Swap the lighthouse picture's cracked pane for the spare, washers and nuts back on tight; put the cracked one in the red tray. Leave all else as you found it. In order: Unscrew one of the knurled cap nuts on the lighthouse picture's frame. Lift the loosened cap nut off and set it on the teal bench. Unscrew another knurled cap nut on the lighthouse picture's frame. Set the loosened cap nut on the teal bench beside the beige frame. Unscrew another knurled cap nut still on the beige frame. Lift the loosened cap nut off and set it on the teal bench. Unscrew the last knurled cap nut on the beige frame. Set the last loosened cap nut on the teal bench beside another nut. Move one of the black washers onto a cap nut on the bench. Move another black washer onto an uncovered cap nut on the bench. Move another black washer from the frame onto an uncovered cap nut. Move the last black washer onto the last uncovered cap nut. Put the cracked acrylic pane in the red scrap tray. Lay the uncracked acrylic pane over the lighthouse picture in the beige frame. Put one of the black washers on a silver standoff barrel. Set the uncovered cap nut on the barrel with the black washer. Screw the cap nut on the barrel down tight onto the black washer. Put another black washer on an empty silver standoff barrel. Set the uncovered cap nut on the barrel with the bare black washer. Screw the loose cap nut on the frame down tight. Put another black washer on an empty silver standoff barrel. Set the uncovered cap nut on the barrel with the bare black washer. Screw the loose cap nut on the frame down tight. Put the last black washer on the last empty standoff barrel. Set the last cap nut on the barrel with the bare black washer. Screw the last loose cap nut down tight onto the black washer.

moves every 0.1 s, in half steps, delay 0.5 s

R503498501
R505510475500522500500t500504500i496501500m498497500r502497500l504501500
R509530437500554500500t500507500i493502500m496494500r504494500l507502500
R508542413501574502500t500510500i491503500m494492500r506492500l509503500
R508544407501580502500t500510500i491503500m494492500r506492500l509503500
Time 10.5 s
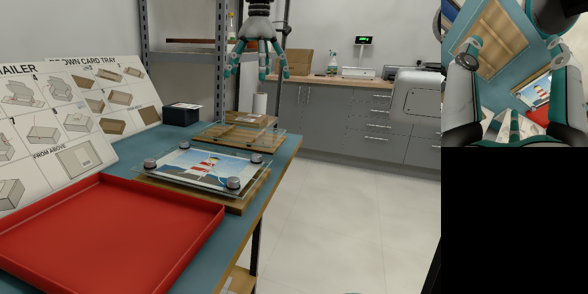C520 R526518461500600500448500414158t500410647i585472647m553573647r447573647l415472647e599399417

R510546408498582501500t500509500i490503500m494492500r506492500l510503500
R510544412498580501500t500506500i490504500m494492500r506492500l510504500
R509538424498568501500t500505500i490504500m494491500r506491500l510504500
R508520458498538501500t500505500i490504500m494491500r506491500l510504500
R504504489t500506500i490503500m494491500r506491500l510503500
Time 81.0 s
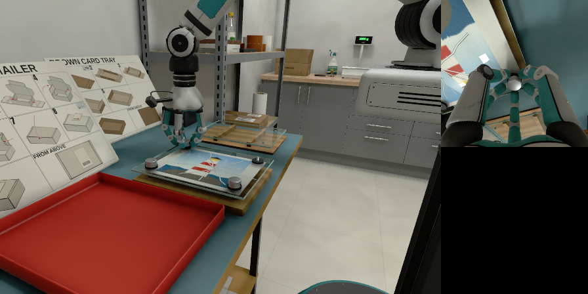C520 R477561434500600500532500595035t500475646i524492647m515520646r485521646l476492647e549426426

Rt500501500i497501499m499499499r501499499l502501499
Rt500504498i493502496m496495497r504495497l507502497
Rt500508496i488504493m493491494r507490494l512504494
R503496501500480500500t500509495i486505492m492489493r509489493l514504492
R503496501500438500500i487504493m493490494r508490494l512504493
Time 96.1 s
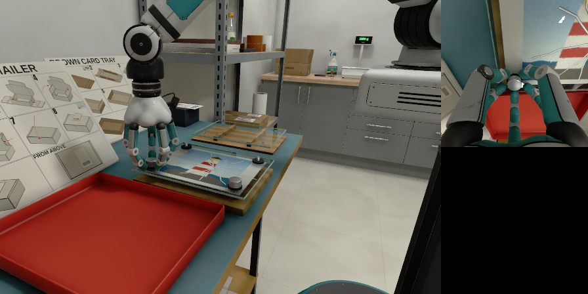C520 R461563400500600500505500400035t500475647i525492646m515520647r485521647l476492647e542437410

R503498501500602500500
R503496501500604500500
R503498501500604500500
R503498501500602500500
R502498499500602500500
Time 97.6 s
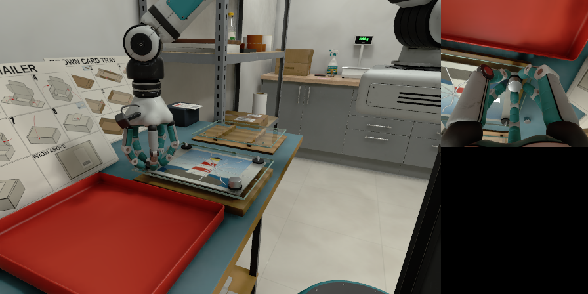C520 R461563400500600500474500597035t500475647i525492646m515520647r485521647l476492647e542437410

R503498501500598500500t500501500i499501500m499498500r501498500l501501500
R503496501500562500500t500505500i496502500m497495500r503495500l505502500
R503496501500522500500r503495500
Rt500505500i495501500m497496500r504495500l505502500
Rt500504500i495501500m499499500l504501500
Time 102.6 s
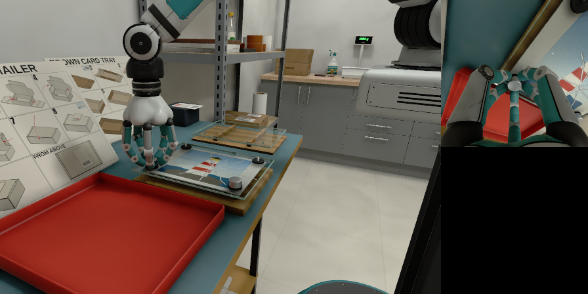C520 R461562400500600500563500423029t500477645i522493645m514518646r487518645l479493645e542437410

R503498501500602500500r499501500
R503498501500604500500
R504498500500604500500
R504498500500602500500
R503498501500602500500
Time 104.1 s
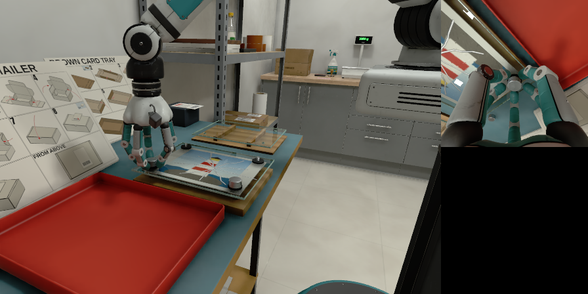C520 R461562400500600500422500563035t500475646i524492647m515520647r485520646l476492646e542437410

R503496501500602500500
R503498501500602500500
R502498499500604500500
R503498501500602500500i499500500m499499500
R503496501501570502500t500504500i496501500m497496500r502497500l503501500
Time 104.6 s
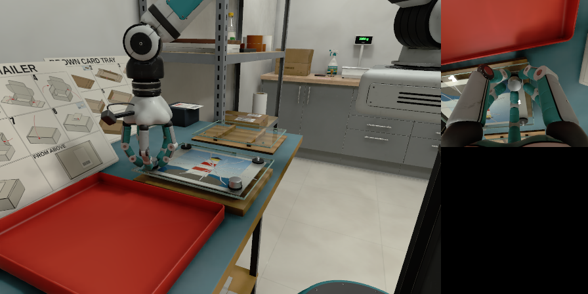C520 R461562400500600500509500600035t500475646i524492647m515520647r485520646l476492646e542437410

R503496501501528502500i495502500m496496500r503497500l504501500
Rt500504500i495502499m496495499r503496500
Rt500504500r503496500l504502500
Rt500501500i497501499r501498499l502501499
Rt500504498i493502497m495493496r504495497l506502497
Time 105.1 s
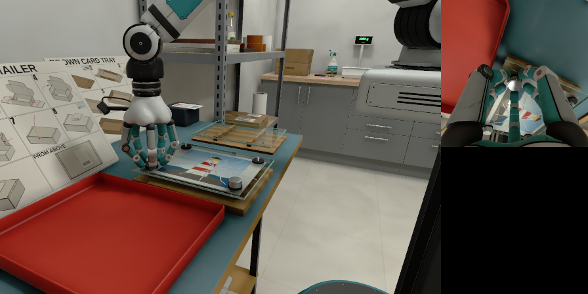C520 R461562400500600499586500551034t500475646i523492647m515520647r485520646l476492646e542437410

Rt500506496i490503495m493491494r505493495l509503495
R503498501500470500500r505493495
R502496499500426500500l507502496
R502496499500402500500m495492496r505495497
R503496501500396500500i490503495m495490495r506494496l508503496
R504494500500396500500t500507496i488503493m494488493r507492494l510504494
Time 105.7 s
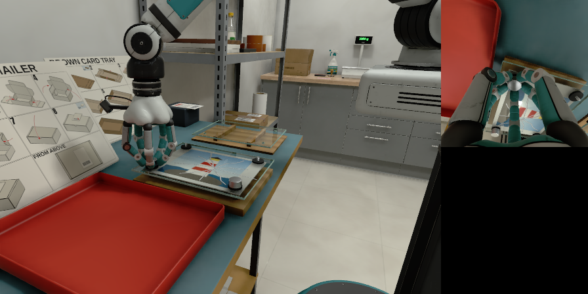C520 R461562400500600500589500546023t500480646i518494646m511516647r488516646l481494646e542436410

R504494500500396500500t500508496m493488492r508491494l511505494
R504496500500396500500i487504493r507491494
R503494501500398500500m493488493
R503494501500398500500
R503494501500396500500
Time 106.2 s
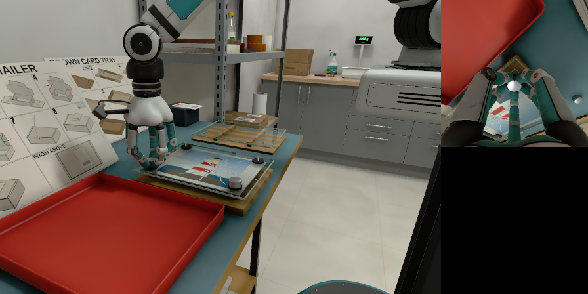C520 R461562400500600500542500591021t500481645i517495646m510515646r489515645l482494645e542437410

R503494501500396500500
R503494501500396500500
R504494503500396500500
R504494503500396500500
R503494501500396500500
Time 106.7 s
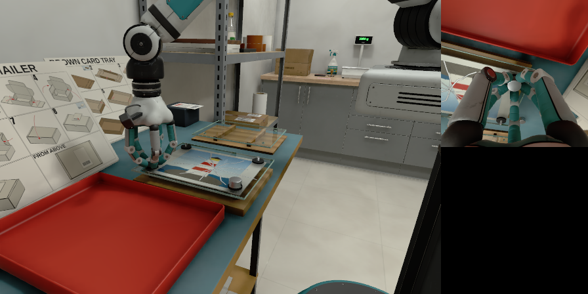C520 R461562400500600500448500585021t500482645i517495645m510515646r489515645l483494645e542437410

R503494501500396500500
R503494501500396500500
R503494501500398500500
R503494501500398500500
R503494501500396500500
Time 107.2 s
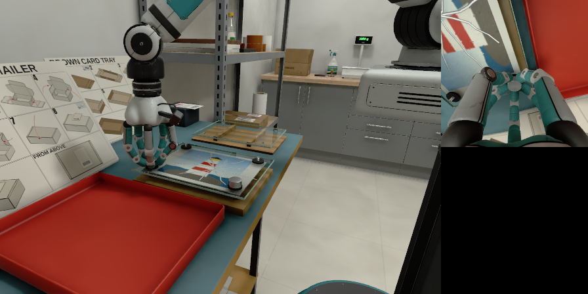C520 R461562400500600500400500504021t500482645i517495646m510515646r489515645l483494645e542436410

R503494501501396502500
R503494501501396502500
R503494501500396500500i487504492r506492495l510504494
R501494502500396500500
R501494502500396500500
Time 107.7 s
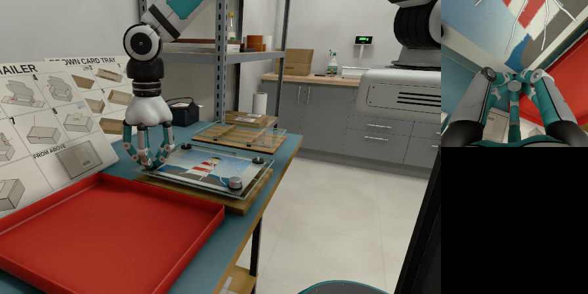C520 R461562400500600500441500419021t500482645i517495646m510515646r489515645l483494645e542437410

R502494499500396500500
R502494499498396501500
R502494499498396501500
R503494501501408502500t500505498i491503495m495491495r505494497l507503497
R503494501501446502500t500501499i497501499m499497499r501498499l502501499
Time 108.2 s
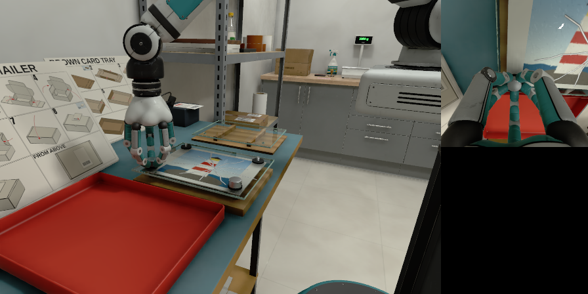C520 R461562400500600500535500406021t500482645i517495645m510515646r489515645l483494645e542437410

Rt500499500i501500500m501500500r500500499l499500500
Rr500501500
R503496501500512500500i500500499m500500499r500501499
R503496501500550500500t500499499i500500499m500500499l499500499
R503498501500586500500t500497499i502499499m501502499r498502499l498499499
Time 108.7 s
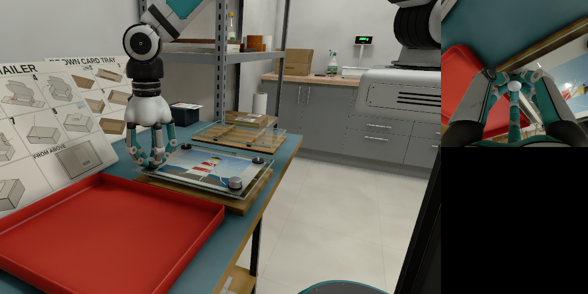C520 R461562400500600500597500474021t500482645i517495645m510515646r489515645l482494645e542437410

R503498501500602500500t500497500l498499500
R503498501500604500500t500499501i502499500m501502500
R503498501500602500500
R504498500500602500500t500499501i503499501m502502501r500501501l498499501
R504498500500604500500t500498501r499501502
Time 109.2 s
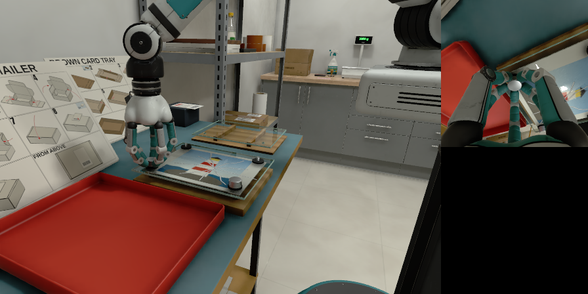C520 R461562400500600500594500466025t500480645i519494646m512517646r488517645l481494645e542436410

R503498501500604500500t500497501r499501502l498499501
R503498501500602500500i502499501r499501501
R503498501500602500500
R503496501500604500500l499500500
R503496501500604500500
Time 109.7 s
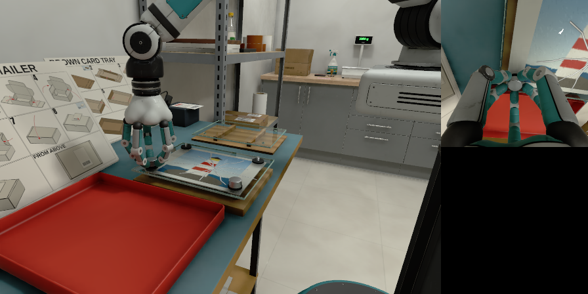C520 R461562400500600500525500403030t500478646i521493645m513519646r486519645l479493645e542437410

R503498501500602500500
R504498500500602500500
R504498500501604502500
R502496499501604502500
R502496499500602500500
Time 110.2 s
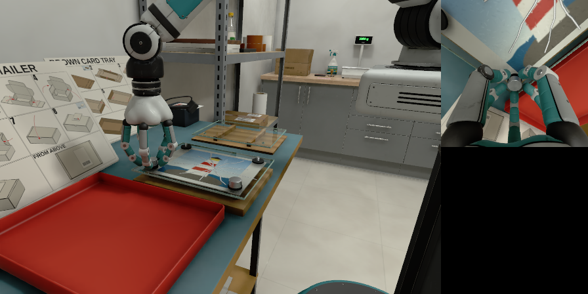C520 R461562400500600500433500426034t500475647i524492647m514520646r485520647l477492646e542437410

R503498501500602500500
R503498501500604500500
R503498501498604501500
R503498501498602501500
R503496501500602500500
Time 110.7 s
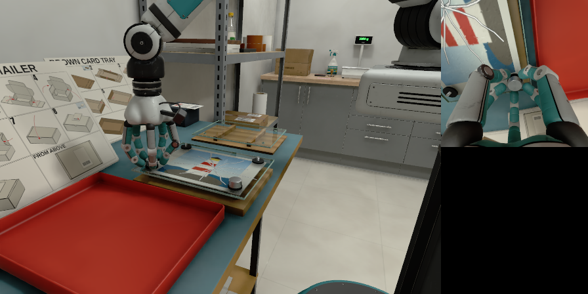C520 R461562400500600500401500514034t500475647i524492647m514520646r485520647l476492646e542436410

R503496501500604500500
R503498501500604500500
R503498501500602500500
R503498501500602500500
R502498499501604502500
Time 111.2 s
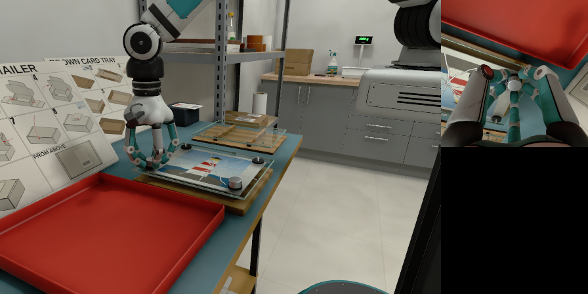C520 R461562400500600500456500590034t500475647i524492647m514520646r485520647l476492646e542437410

R503496501501604502500
R503496501500578500500t500503500i497501500m498498500r502497500l502501500
R503498501500536500500t500505500i495502500m498496500r503496500l504501500
Rt500505500m497496500r503496500
Rt500505500i495502500m497496500r503496500l504501500
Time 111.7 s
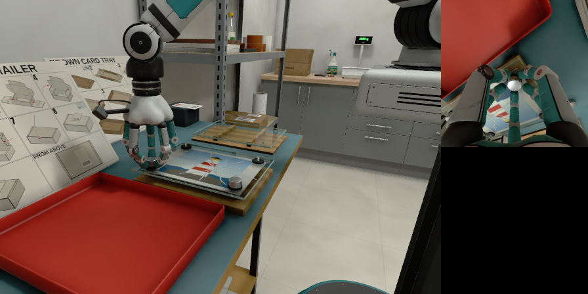C520 R461562400500600499550500587034t500475647i524492647m514520646r485520647l476492646e542437410

Rt500501500i499500500m499499500r501499500l502501500
Rt500503498i495502497m497496497r504496497l504501498
Rt500507496i490503494m494491494r507491494l509503495
R503496501500476500500t500510495i486505492m491488492r509488492l513504493
R503496501500436500500i487504493m492489493
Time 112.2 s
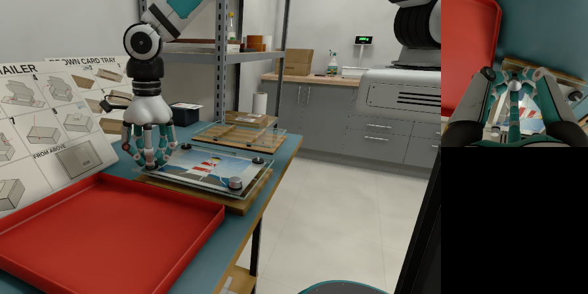C520 R461562400500600500588500547027t500479647i520493647m512517647r487517647l479493646e542437410

R503494501500406500500t500509495l511504494
R504494500500398500500
R503494501500396500500l510505494
R503494501500396500500m494489493
R504494500500396500500
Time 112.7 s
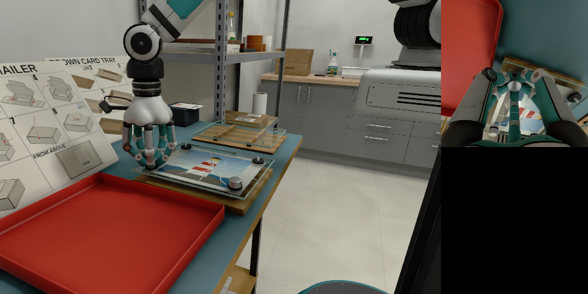C520 R461562400500600500585500553021t500482646i517494645m511515645r489515646l483494645e542437410

R504494500500396500500
R503494501500396500500
R503494501500396500500
R503494501500396500500
R503494501500398500500
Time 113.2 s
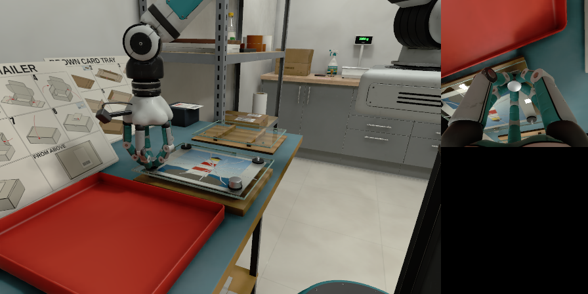C520 R461562400500600500507500600021t500482646i517495645m510515645r489515646l483494645e542437410

R503494501500398500500
R503494501500396500500
R503494501500396500500i489504494r507488493
R503494501500396500500
R503494501500396500500
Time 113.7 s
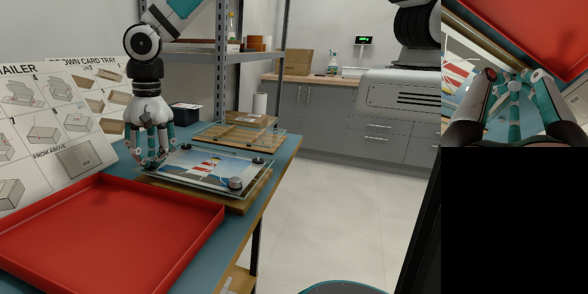C520 R461562400500600500421500561021t500482645i517494645m510515645r489515646l483494645e542437410

R503494501500396500500
R501494502500396500500
R501494502500396500500
R503494501500396500500
R503494501500398500500
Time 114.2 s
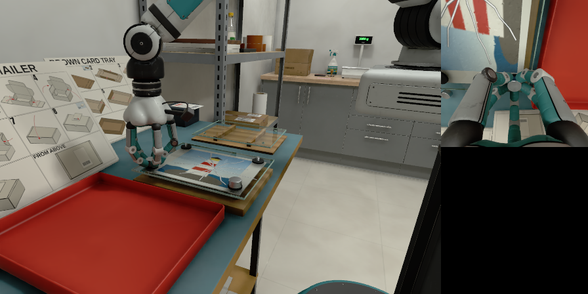C520 R461562400500600500405500468021t500482646i517495645m510515645r489515646l483494645e542436410

R503494501500398500500
R503494501500396500500
R503494501500396500500
R503494501500396500500
R502494499498396501500
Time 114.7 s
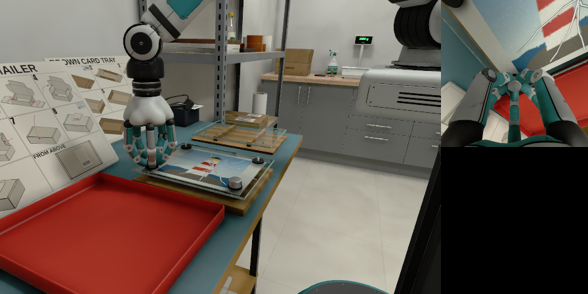C520 R461562400500600500474500403021t500482646i517495645m510515645r489515646l483494645e542437410

R502494499498396501500
R503494501500402500500t500507496i491502495m495491495r506490494l508504495
R503494501501436502500t500503499i496501498m498497498r502496498l503502498
Rt500499500i501500500m500501500r500501500l499500500
R503494501500498500500
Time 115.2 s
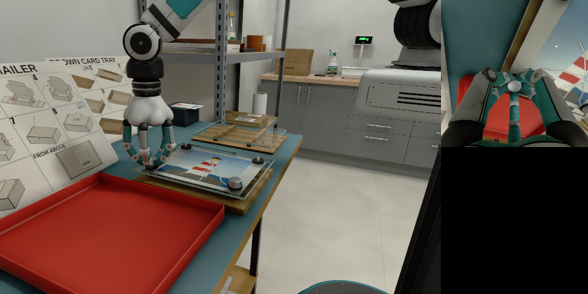C520 R461562400500600500566500425021t500482646i517495645m510515645r489515646l483494645e542437410

R503494501500508500500t500499500i501500500m501500500r500500499
R503496501500542500500m501500499r500500499l500500499
R503496501500580500500t500497499i502499499m502501499r498501499l498499499
R503498501500600500500t500497500i503499500m502502500r498502500l497499500
R503498501500604500500i503499500m501502500r498502500l497499500
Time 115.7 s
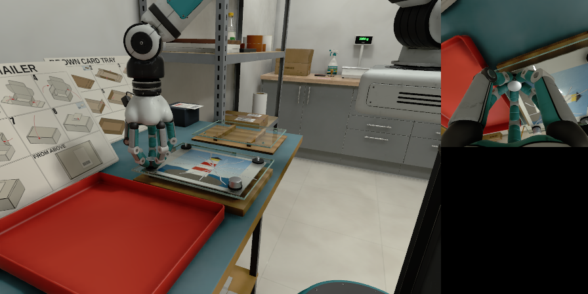C520 R461562400500600500598500483023t500481646i518494646m511516646r488516646l482494645e542436410

R503498501500604500500t500498500r499502500
R504498500500604500500t500498500i502499500m501502500r499502500l498500501
R504498500500604500500t500498501i502499501m501502501r499502501
R503498501500604500500
R503498501500604500500m501501501
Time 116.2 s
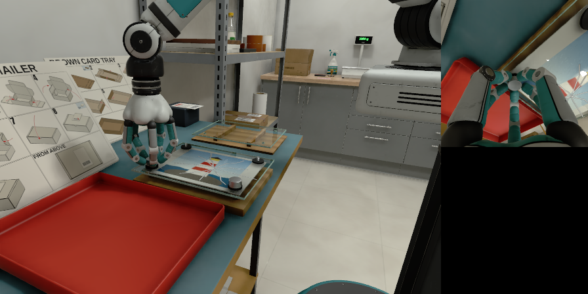C520 R461561400500600500577500437028t500478645i520494645m513517645r487517646l480493645e542436410

R503498501500604500500
R503496501500602500500l499499501
R503496501500602500500
R503498501501604502500
R503498501501604502500
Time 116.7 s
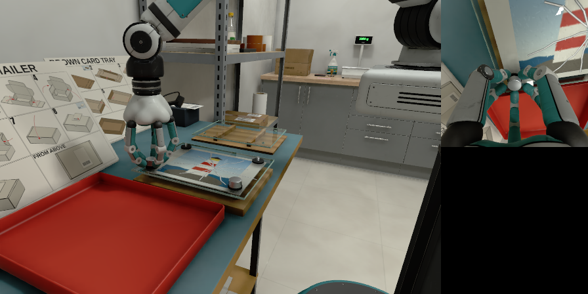C520 R461562400500600500490500401034t500475646i523492646m514520646r485520646l477493646e542436410

R504498500500604500500
R504498500500604500500
R503498501498604501500
R502496499498604501500
R503496501500604500500
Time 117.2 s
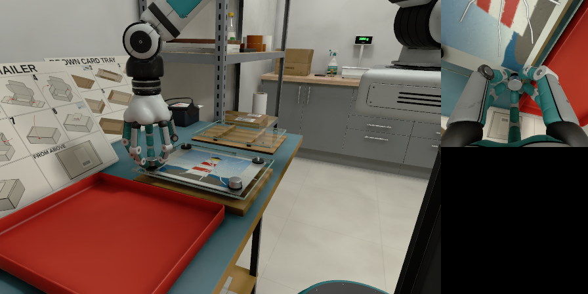C520 R461562400500600500412500453035t500475647i524492647m515520646r485521647l476492647e542436410

R503498501500604500500
R502498499500604500500
R503498501500602500500
R503498501500602500500
R503496501500604500500
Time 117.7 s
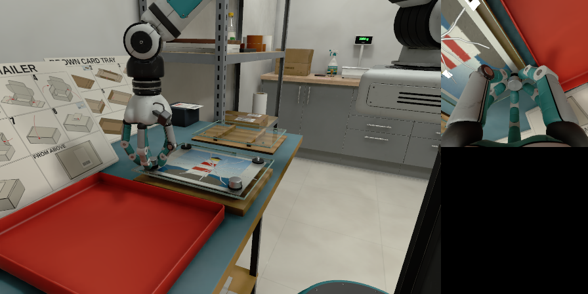C520 R461562400500600500412500548035t500475647i524492647m515520646r485521647l476492647e542436410

R503496501501604502500
R502498499501604502500
R502498499500580500500t500504500i496501500m498497500r502497500l504502500
R503498501500536500500t500505500i495502500m497496500r503496500l505502500
Rt500505500i495502500r503496500l505502500
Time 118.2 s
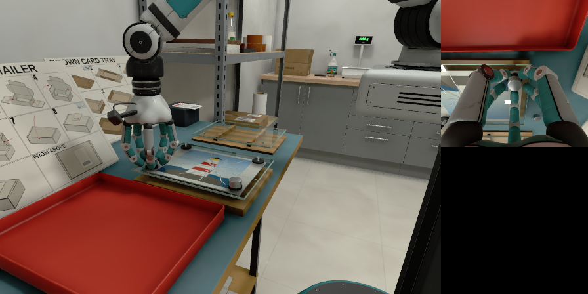C520 R461562400501600500491500600035t500475647i524492647m515520646r485521647l476492647e542437410

Rt500504500i496502500m497496500r503496500l505502500
Rt500504499i495502498m497496498r503496498l506502498
R503496501500500500500t500507497i490503495m494492495r506492495l511503495
Rt500510495i486504492m491488492r509488492l514505492
R503496501500476500500t500508495i488504493m493491494r507491494l512504493
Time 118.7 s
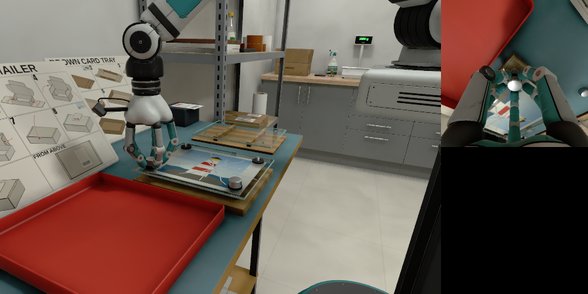C520 R461562400500600500562500578030t500478647i521493647m514519647r486519647l478493647e542437410

R503496501500434500500t500507496i489503494l511504494
R503494501500406500500r506492495
R503494501500398500500
R503494501498396501500
R503494501498396501500
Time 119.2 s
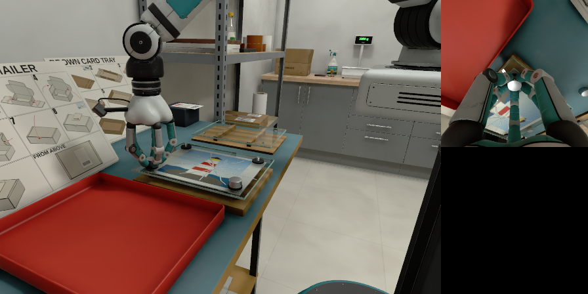C520 R461562400500600500562500578021t500482646i517495646m511515646r489515646l482494647e542437410

R503494501500396500500
R503494501500394500500
R503494501500396500500
R503494501500396500500
R503494501500396500500
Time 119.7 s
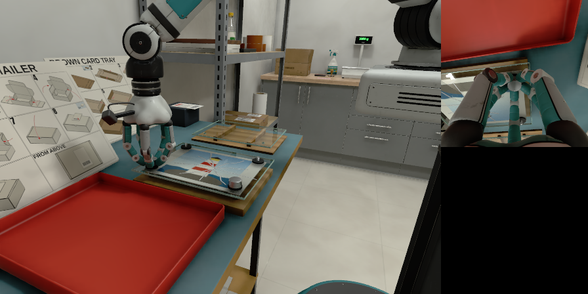C520 R461562400500600500485500599020t500482646i517495646m511515646r489515646l483494646e542437410

R503494501498396501500
R503494501498396501500
R503494501500396500500m494491495l511505494
R503494501501396502500
R503494501500396500500
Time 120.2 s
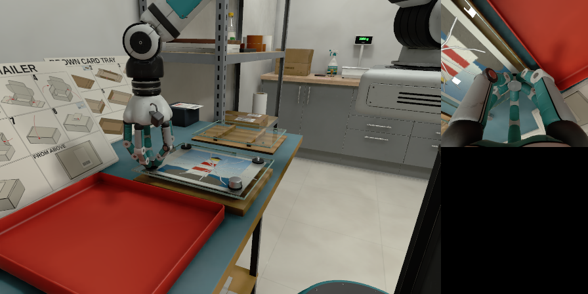C520 R461562400501600500409500542020t500482646i517495646m511515646r489515646l483494646e542437410

R503494501500396500500
R503496501500396500500
R503498501500396500500
R503500501500396500500
R503498501500396500500
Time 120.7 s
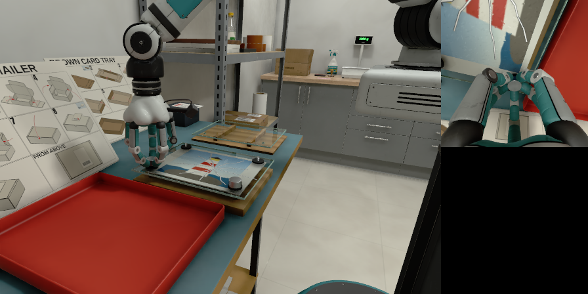C520 R461562400500600500415500448020t500482646i517495646m511515646r489515646l483494646e542436410

R503498501500396500500
R503496501500396500500
R503492501500396500500
R502490499498394501500
R502492499498394501500
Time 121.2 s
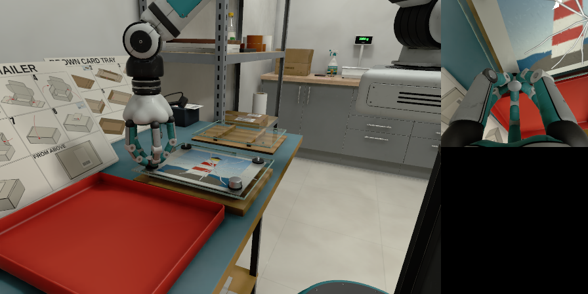C520 R461561400500600500497500400020t500483646i517495646m511515646r489515646l482494646e542436410

R503488501501406502500
R503476501501444502500
R504464500500482500500
R504458500
R503462501i489502495m492492495
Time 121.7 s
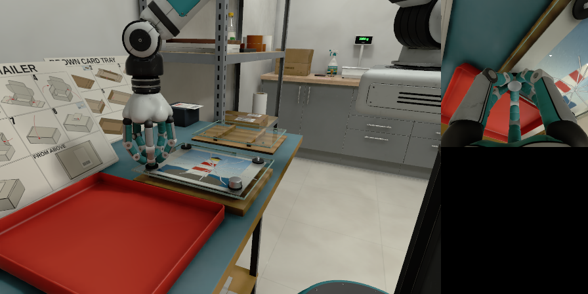C520 R461561400500600500582500443020t500483646i517495646m511515646r489515646l482495646e542436410

R503478501
hold
hold
R501498506500506500500
R493500530500540500500
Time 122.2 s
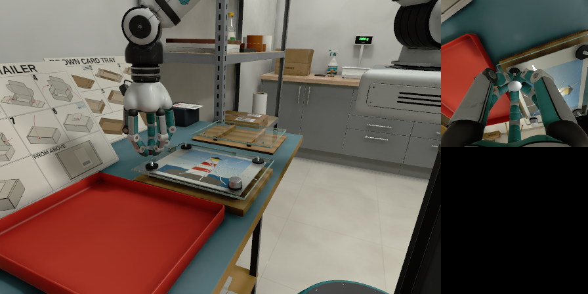C520 R461554400500600500599500484020t500483646i517495646m511515646r489515646l482494646e545432410

R485502556500576500500
R480502568500592500500
R480502568500596500500
R482504567501596502500
R480504568501594502500
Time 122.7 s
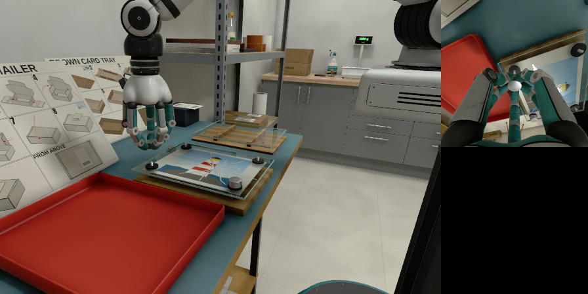C520 R461551401500600500598500482020t500483646i517495646m511515646r489515646l482494646e545431410

R480502568500594500500
R482504567500596500500
R485510559501596502500
R486516549501594502500
R492528533500594500500
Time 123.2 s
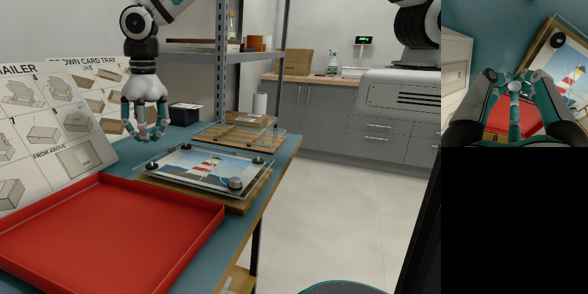C520 R455553418500600500553500415020t500483646i517495646m511515646r489515646l482494646e542435418

R496538520500596500500
R500546509500596500500
R501546502501592502500
R504538500501580502500
R504526500500568500500
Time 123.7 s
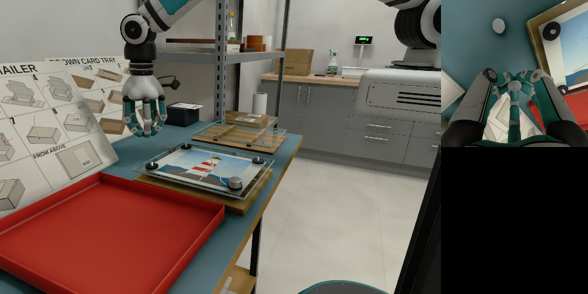C520 R450556434500600500467500406020t500483646i517495646m511515646r489515646l482494646e539442426

R503522501500562500500
R503522501500556500500
R502518499500544500500
R503516501501530502500
R503508501501516502500
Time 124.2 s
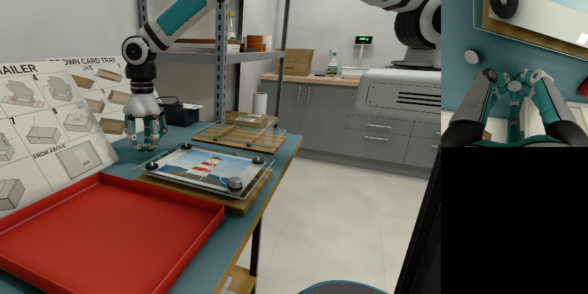C520 R449568437500600500407500464020t500483646i517495646m511515646r489515646l482494646e535450427

hold
Rm492492493r505491495
hold
Rt500505498i492502496m494494496r504494497l509503496
Rt500502499i497501499m498498499r502498499l503501499
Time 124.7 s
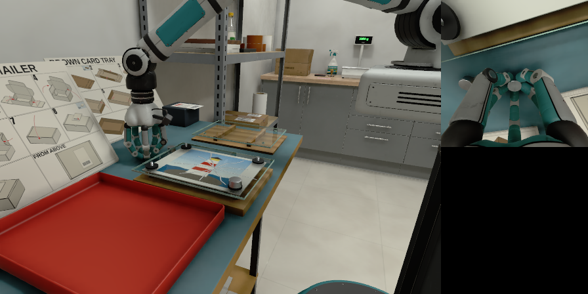C520 R449574437500600501400500509020t500483646i517495646m511515646r489515646l482494646e534454428

Rt500499500i501500500m500500501r500501500l499500500
R503498501498498501500m501500501
Ri501499500m501500500
R503498501500500500500t500499500m501501500r500501500l499500500
Rt500497500i503499500m502503500r498502500l497499500
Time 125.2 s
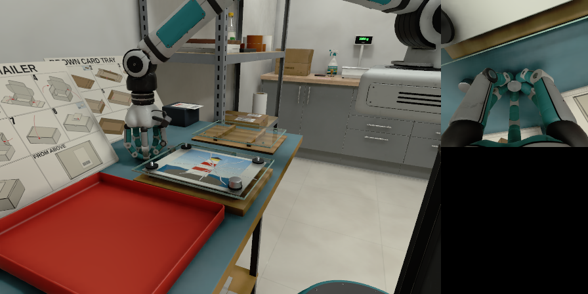C520 R449574437500600501401500511020t500482646i517495646m511515645r489515646l482494646e534454428

Rt500492500i508497500m504506500r495506500l492498500
Ri510497500m504507500l491497500
R504496500i506498500m503505500r497504500l494498500
R504488500500506500500t500498500l498499500
R502478499500516500500
